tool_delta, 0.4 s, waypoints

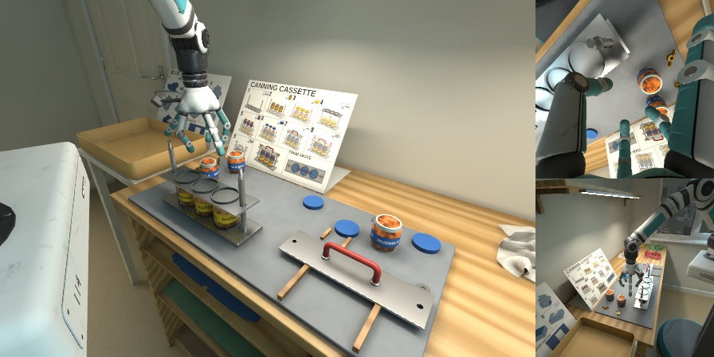R -174 271 692, 1 100 0, 64 -1 77, 69, tips 0 -42 146, 113 -37 129, 25 34 146, -25 34 146, -112 -37 129. Base. Camera 1252, 0 48 88, 100 1 0

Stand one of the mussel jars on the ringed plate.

R547540546500501501487t500502500i499500500m498498500r502498500l500499500 B500500500
